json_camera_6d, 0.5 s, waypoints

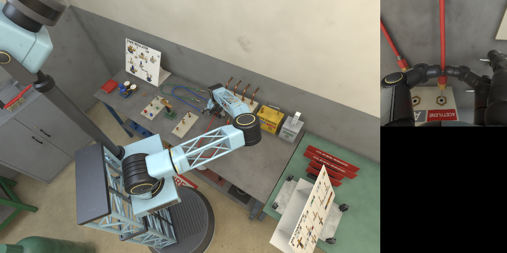R 187 -82 1570, 9 50 86, -80 -47 36, 3, tips 0 -16 156, 30 95 176, 0 11 160, -30 98 176. Base. Camera 1344, -15 -53 -84
{"arm": {"position": [0.187, -0.082, 1.570], "rotation": [-0.587, 0.724, -0.362, -0.805, -0.473, 0.359], "gripper": 0.003, "thumb": [0.000, -0.016, 0.156], "index": [0.030, 0.095, 0.176], "middle": [0.000, 0.011, 0.160], "ring": [-0.030, 0.098, 0.176]}, "base": [0.000, 0.000, 0.000]}

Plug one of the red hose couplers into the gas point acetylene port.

{"arm": {"position": [0.194, -0.093, 1.580], "rotation": [-0.608, 0.697, -0.380, -0.791, -0.491, 0.365], "gripper": 0.000, "thumb": [0.000, 0.003, 0.144], "index": [0.030, 0.095, 0.176], "middle": [0.000, -0.021, 0.135], "ring": [-0.030, 0.097, 0.176]}, "base": [0.000, 0.000, 0.000]}
